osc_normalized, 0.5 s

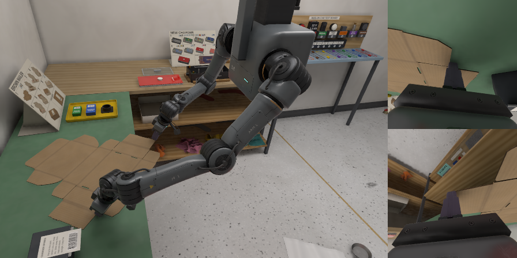R 424 -185 836, 33 -26 -91, 58 81 -1, 0. L 686 240 837, 35 -24 -91, 58 81 1, 0. Base. Camera 547 899 1632, -24 -79 -56, -96 26 5

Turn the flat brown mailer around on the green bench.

[0.287, -0.374, 0.002, 0.004, -0.006, 0.382, 0.89, -0.390, -0.077, 0.004, 0.000, 0.004, 0.384, 1.00, 0.000, 0.000, 0.000]
